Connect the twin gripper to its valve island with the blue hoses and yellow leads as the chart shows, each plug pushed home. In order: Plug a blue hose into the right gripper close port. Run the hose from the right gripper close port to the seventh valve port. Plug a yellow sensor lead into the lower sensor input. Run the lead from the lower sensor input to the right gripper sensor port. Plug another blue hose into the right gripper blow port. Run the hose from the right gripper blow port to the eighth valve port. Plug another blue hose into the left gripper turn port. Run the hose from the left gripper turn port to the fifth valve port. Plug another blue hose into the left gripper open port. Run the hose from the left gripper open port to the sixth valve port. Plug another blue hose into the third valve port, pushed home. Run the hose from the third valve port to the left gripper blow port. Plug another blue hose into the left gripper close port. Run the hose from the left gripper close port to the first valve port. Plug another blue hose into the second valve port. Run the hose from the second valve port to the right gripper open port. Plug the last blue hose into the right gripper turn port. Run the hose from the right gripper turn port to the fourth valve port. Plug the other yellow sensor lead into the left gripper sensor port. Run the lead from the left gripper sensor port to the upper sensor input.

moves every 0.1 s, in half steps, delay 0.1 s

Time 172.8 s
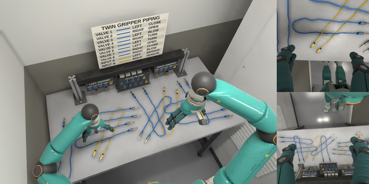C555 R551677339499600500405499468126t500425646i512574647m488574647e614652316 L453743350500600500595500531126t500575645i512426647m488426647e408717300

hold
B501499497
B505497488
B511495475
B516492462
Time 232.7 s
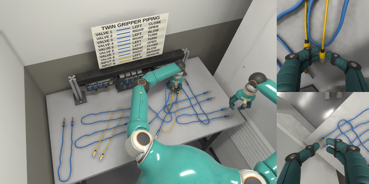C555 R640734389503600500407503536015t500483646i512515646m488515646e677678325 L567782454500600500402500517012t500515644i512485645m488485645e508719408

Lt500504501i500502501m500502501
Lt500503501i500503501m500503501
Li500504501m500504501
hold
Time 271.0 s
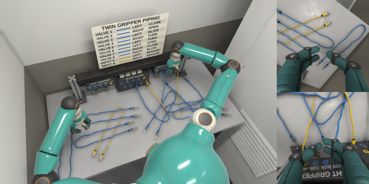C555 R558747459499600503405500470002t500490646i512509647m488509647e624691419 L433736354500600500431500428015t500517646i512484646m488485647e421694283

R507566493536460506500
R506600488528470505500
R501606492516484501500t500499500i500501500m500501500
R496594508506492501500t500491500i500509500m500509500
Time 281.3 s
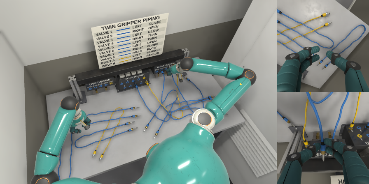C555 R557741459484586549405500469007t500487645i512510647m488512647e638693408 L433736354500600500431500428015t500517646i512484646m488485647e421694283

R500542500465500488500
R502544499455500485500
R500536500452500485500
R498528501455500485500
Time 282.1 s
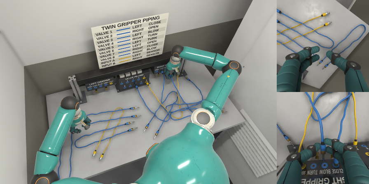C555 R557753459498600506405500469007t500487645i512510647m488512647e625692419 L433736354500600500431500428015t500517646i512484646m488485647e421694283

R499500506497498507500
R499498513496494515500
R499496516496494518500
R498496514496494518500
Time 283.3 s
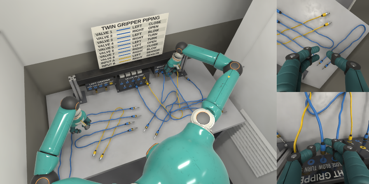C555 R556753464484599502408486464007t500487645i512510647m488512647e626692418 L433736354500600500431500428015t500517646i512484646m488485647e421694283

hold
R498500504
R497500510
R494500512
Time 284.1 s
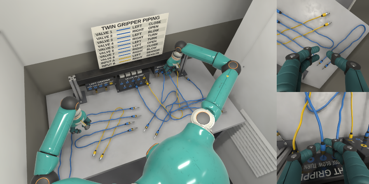C555 R555753467484599502408486464007t500487645i512510647m488512647e624692420 L433736354500600500431500428015t500517646i512484646m488485647e421694283

hold
hold
R496500508t500518492i500486494m500485494
R495500513t500526486i500480490m500479490
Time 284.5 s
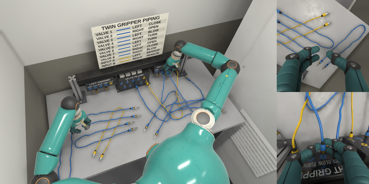C555 R554753467484599502408486464007t500487645i512510647m488512647e623692420 L433736354500600500431500428015t500517646i512484646m488485647e421694283

R493500517t500527485i500479489m500478489
R492500520
R492502523
R492500523
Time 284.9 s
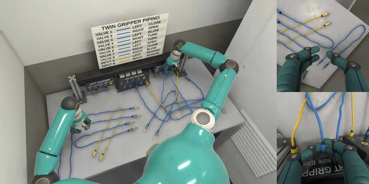C555 R554754469485599501408486464006t500488645i512510647m488512646e621693421 L433735354500600500431500428015t500517646i512484646m488485647e421694283

R493500517
hold
hold
hold
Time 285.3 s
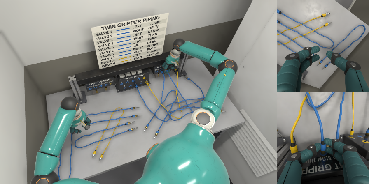C555 R553754470485599501408486464006t500488645i512510647m488512646e620693422 L433735354500600500431500428015t500517646i512484646m488485647e421694283

hold
hold
R499502506t500525486m500479490
R502502499t500517492i500487494m500486494
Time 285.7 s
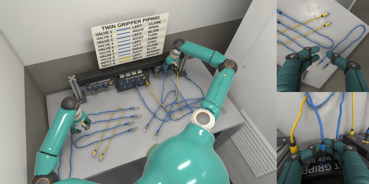C555 R553754470485599501408486464006t500488645i512510646m488512646e621693422 L433735354500600500431500428015t500517646i512484646m488485647e421694283

R500502497t500504498i500499498m500497498
Rt500496500i500505500m500503500
R499500498t500495500i500506500m500503500
R501496494
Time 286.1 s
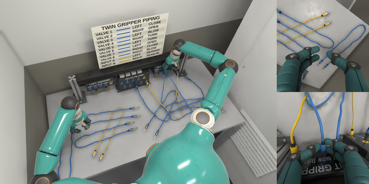C555 R554754470484599502408486464009t500486645i512512646m488514646e621693421 L433736354500600500431500428015t500517646i512484646m488485647e421694283

R506484481t500498501i500502500
R517474468500500497500
R535460466499494496500t500501500
R554452472499488496500t500501500
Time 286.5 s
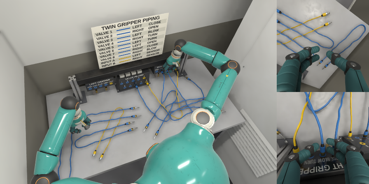C555 R556750465485599502408487464016t500483646i512516646m488516647e626692418 L433736354500600500431500428015t500517646i512484646m488485647e421694283

R581466487498480494500
R604486502498474494500e548512464
R616502511500470493500e545514463
R612512516500468493500e537510466
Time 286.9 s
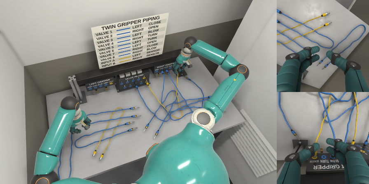C555 R572743463489599500413490452015t500483646i512516646m488516647e634693412 L433736354500600500431500428015t500517646i512484646m488485647e421694283

R596540525500468490500
R574570531501468492500
R557594526503470493500
R546602516503476493500t500496500i500504500m500504500
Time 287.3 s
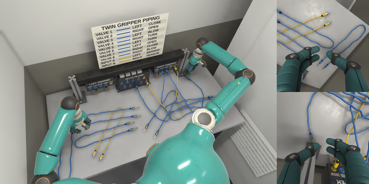C555 R593752468495600498426495433015t500483646i512516646m488516647e639694407 L433736354500600500431500428015t500517646i512484646m488485647e421694283

R529592521503484493500t500494500i500505500m500505500
R514576530502492496500t500495500
R503554535
R496534532503500498500
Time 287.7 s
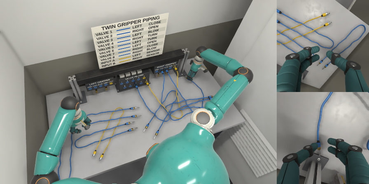C555 R600772473499600499436499423024t500479646i512520646m488520647e636694410 L433736354500600500431500428015t500517646i512484646m488485647e421694283

R494514519
R499504506
R500500500500500500500
R500500500
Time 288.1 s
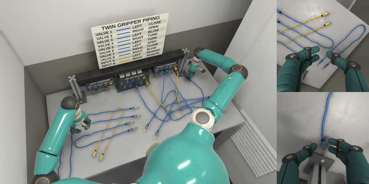C555 R600776478500600500436500423026t500478646i512521646m488521647e632694414 L433736354500600500431500428015t500517646i512484646m488485647e421694283

hold
Rt500503500i500497500m500497500
R498508501500498500500t500504499
R497518502500496500500t500503500m500498500
R497524502t500504499i500497499m500497499
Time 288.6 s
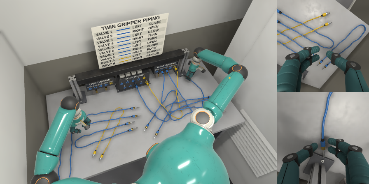C555 R599777478500600500437500423021t500481645i512518646m488518647e631694415 L433736354500600500431500428015t500517646i512484646m488485647e421694283

R498524501t500500501i500499500m500499500
R502520499t500499500i500500501m500500501
R502518499m500501500
R500510500i500501500
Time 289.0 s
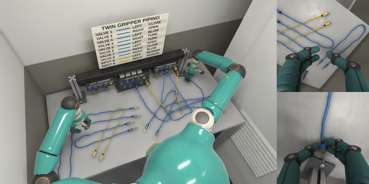C555 R599782478500600500437500422019t500481645i512518647m488518647e630695416 L433736354500600500431500428015t500517646i512484646m488485647e421694283

Rt500504500i500495500m500496500
hold
Rm500496500
Rt500504500i500495500m500495500
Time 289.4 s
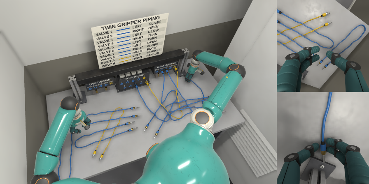C555 R599782478500600500437500422014t500484645i512514647m488515646e630695416 L433736354500600500431500428015t500517646i512484646m488485647e421694283

Rt500504500i500495500
Rt500504500i500495500m500501500
Rt500499500i500495500m500501500
Rt500503499i500498499m500497499
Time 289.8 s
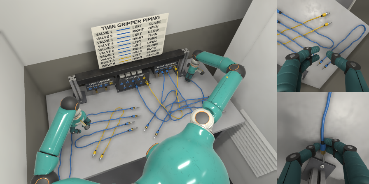C555 R599782478500600500437500422009t500486646i512510647m488514647e630695416 L433736354500600500431500428015t500517646i512484646m488485647e421694283

Rt500508497i500494497m500493498
Rt500513495i500491496m500489496
Rt500513495i500490496
Rt500513495m500489496
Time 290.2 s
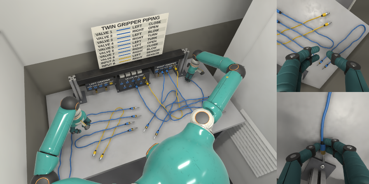C555 R599782478500600500437500422007t500487645i512509646m488512646e630695416 L433736354500600500431500428015t500517646i512484646m488485647e421694283

Rt500514494i500489495
R500504500m500489496
hold
hold
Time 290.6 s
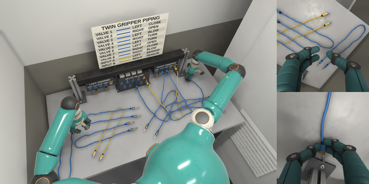C555 R599782478500600500437500422006t500487645i512509646m488512646e630695416 L433736354500600500431500428015t500517646i512484646m488485647e421694283

R506488481
R511470463501500502500
R508442460510500515500e565502436
R499420464520500525500e577510416
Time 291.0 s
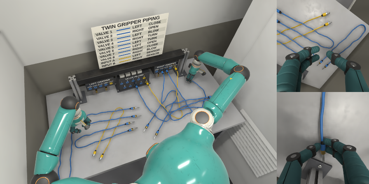C555 R600778473499600501437500422006t500487645i512509646m488512646e634694412 L433736354500600500431500428015t500517646i512484646m488485647e421694283

R485412472526500533500e573516409
R473410480529502538500
R467412484531502540500
R461414483529502538500
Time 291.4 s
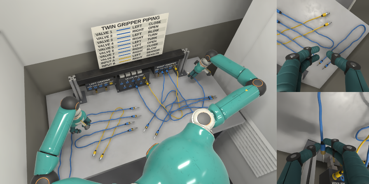C555 R596758468474594522437501423006t500487645i512509646m488512646e649697393 L433736354500600500431500428015t500517646i512484646m488485647e421694283

R448428478521502527500
R435448470509502513500e506506488
R424472458e497498507
R418490450501502502500e494490512
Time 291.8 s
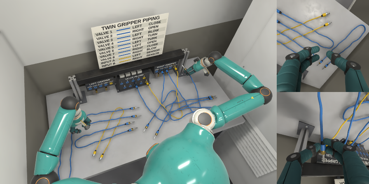C555 R584744463460585534435500424006t500487645i512509646m488512646e654700384 L433736354500600500431500428015t500517646i512484646m488485647e421694283

R416498447500502500500e489486520
R417500449e483486532
R415502453498502501500e476484542
R411504458e468482552
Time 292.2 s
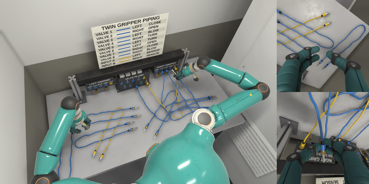C555 R565743452460585535434501425006t500487645i512509646m488512646e652697388 L433735354500600500431500428015t500517646i512484646m488485647e421694283

R409508462500502500500e456484566
R408508467500502500500e446486573
R405512474500502500500
R406520478
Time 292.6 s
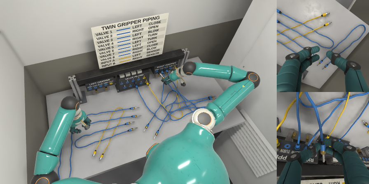C555 R545745444461585536433500426006t500487645i512509646m488512646e643694402 L433736354500600500431500428015t500517646i512484646m488485647e421694283

R408530484498502501500
R413538491496502498500
R415542494490502490500
R418542499486502483500
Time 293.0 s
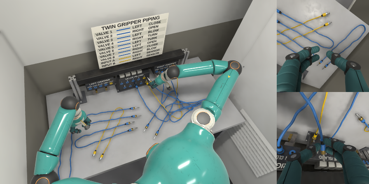C555 R525752441463586534432500426006t500487645i512509646m488512646e625692419 L433736354500600500431500428015t500517646i512484646m488485647e421694283

R433532503486500483500
R452524505488502486500e426498528
R476524505487512489500
R496526505484522492500
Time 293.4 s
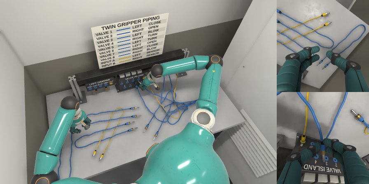C555 R512760441475594524429500429006t500487645i512509646m488512646e601692430 L433735354500600500431500428015t500517646i512484646m488485647e421694283

R507532507480530489500
R507536507481534487500
R506540508480536485500
R506540508478536486500
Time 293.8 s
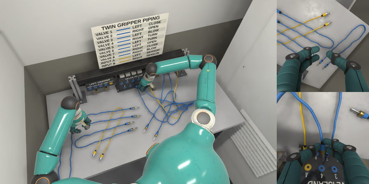C555 R514767442487598516416498446006t500487645i512509646m488512646e596694432 L433736354500600500431500428015t500517646i512484646m488485647e421694283

R506536508477536485500
R505528507478536486500
R502516503486524490500
hold
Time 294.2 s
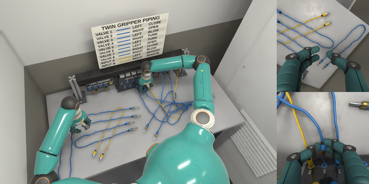C555 R515774443499600501405500470006t500487645i512509646m488512646e589697434 L433736354500600500431500428015t500517646i512484646m488485647e421694283

hold
hold
R497498507501498502500
R495496513500496503500
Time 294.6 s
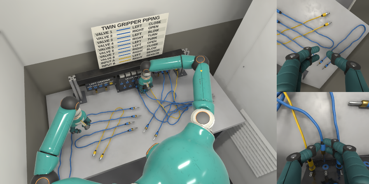C555 R515774443500600500404500471006t500487645i512509646m488512646e588698434 L433736354500600500431500428015t500517646i512484646m488485647e421694283

R494496516498494501500
R494498516
R495500513500498500500
R495504511
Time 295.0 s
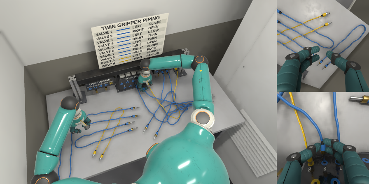C555 R514773447500600500405499468006t500487645i512509646m488512646e587698434 L433736354500600500431500428015t500517646i512484646m488485647e421694283

R495506511
R497506510
R496502508
R497500507
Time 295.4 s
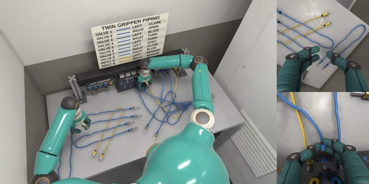C555 R513774449499600500405499467006t500487645i512508646m488512646e586699435 L433736354500600500431500428015t500517646i512484646m488485647e421694283

R498500504
hold
hold
R498500504
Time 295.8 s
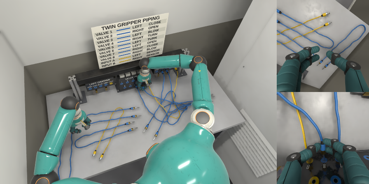C555 R513774449499600500405499467006t500487645i512508646m488512646e585699435 L433736354500600500431500428015t500517646i512484646m488485647e421694283

R497500510
R495502511
R495500513
R493500515
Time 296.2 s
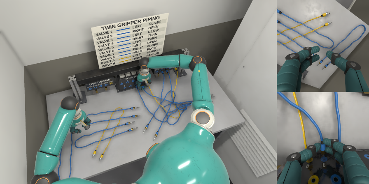C555 R513775451500600499405499467006t500487645i512508646m488512646e585700435 L433736354500600500431500428015t500517646i512484646m488485647e421694283

R494500516
hold
hold
hold
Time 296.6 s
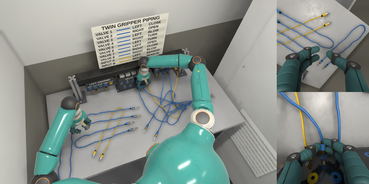C555 R512774452500600499405499467006t500487645i512508646m488512646e584700435 L433736354500600500431500428015t500517646i512484646m488485647e421694283

R496502512t500517492i500488494m500486494
R494502516t500525486i500481490m500480490
R492502520t500526486m500479490e490496500
R491502526t500526485i500481490
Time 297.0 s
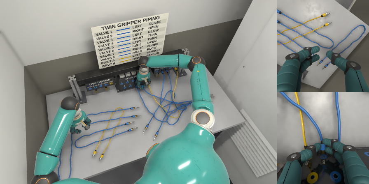C555 R512774453500600499406500467005t500488645i512508645m488512646e583700435 L433735354500600500431500428015t500517646i512484646m488485647e421694283

R489502530
R490502527
R493502522
hold
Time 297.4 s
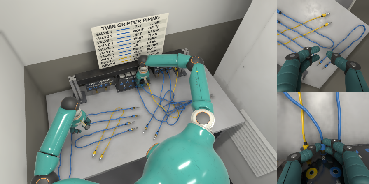C555 R511774455500600499406500467004t500488644i512507645m488512646e581700435 L433735354500600500431500428015t500517646i512484646m488485647e421694283

R494502516
hold
Rt500525486
R497500507t500518491i500487494m500485493
R500500500t500506498i500499499m500495498
R502500499t500497501i500507501m500503500
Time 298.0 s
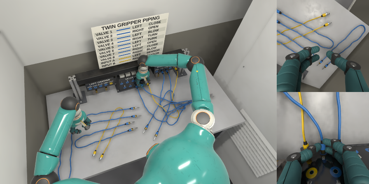C555 R511774455500600500405499467004t500488644i512507645m488512646e582700435 L433735354500600500431500428015t500517646i512484646m488485647e421694283

Rt500495501i500508501m500504500
R500498500i500508501m500503500
R501494494t500496501i500504501
R507484478t500499500i500501500
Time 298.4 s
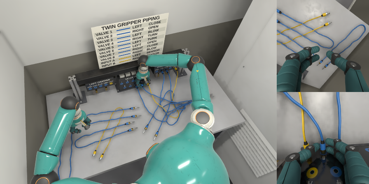C555 R511774455499600500405499467014t500484645i512515646m488515646e582700435 L433736354500600500431500428015t500517646i512484646m488485647e421694283

R512474462500502500500
R508462445500520500500t500501500i500499500
R498458438500542500500
R484474443500560500500e488482496
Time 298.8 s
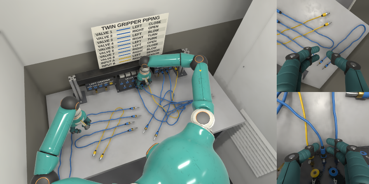C555 R513769447499600500404499473016t500483646i512516646m488516646e586697434 L433736354500600500431500428015t500517646i512484646m488485647e421694283

R472492451499572498500e472486498
R466500455499578498500e463492499
R465504461499580498500e463496499
R468506462500578500500e464494498
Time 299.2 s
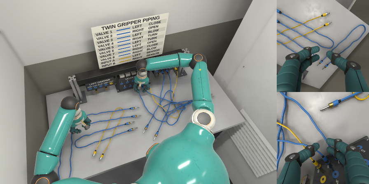C555 R508765436500600500403500523015t500483646i512516647m488516646e582694434 L433736354500600500431500428015t500517646i512484646m488485647e421694283

R468506459500578500500
R468510452500580500500
R469514446500580500500t500496500i500504500m500504500
R470522440502576499500t500495500i500506500m500505500
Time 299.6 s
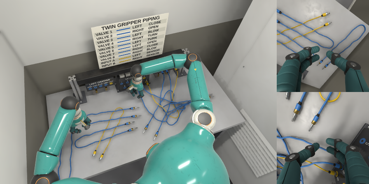C555 R500767427500600500432500574015t500483646i512515647m488516646e574693433 L433736354500600500431500428015t500517646i512484646m488485647e421694283

R472530439500572500500i500505500e452500495
R479536453500554500500
R489536471500534500500
R495524486500516500500
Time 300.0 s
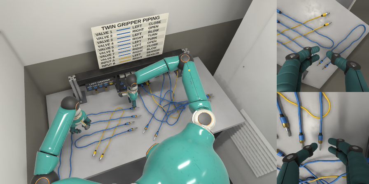C555 R495773415500600500476500597025t500479646i512521647m488521646e565693432 L433736354500600500431500428015t500517646i512484646m488485647e421694283

hold
R500500500
hold
R500502500t500503500i500497500m500497500
R494508499500498500500t500504498i500497499m500498499
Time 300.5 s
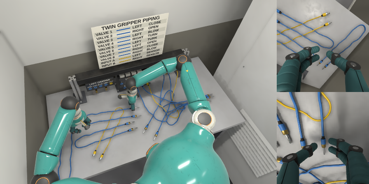C555 R494776413500600500483500599025t500478646i512521647m488521646e563695432 L433736354500600500431500428015t500517646i512484646m488485647e421694283

R488514496t500502500i500497500m500498500
R490522497500498500500t500504499i500497499m500497499
R497528500t500499501i500499501m500499501
R500526500
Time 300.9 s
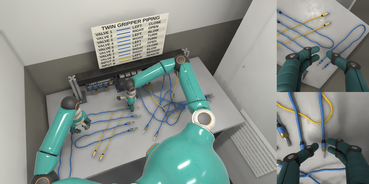C555 R492780412500600500482500598018t500483645i512517646m488518646e561697432 L433736354500600500431500428015t500517646i512484646m488485647e421694283

R500520500
hold
R502510499i500501500
Rt500505500i500495500m500495500
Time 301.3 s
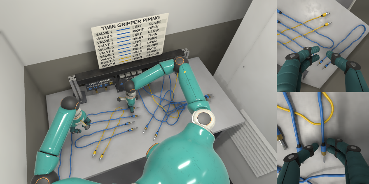C555 R492782412499600500482499598019t500481645i512517647m488518647e560698432 L433736354500600500431500428015t500517646i512484646m488485647e421694283

hold
Rt500505500m500495500
Rt500505500i500495500m500495500
Rt500505500i500495500m500495500
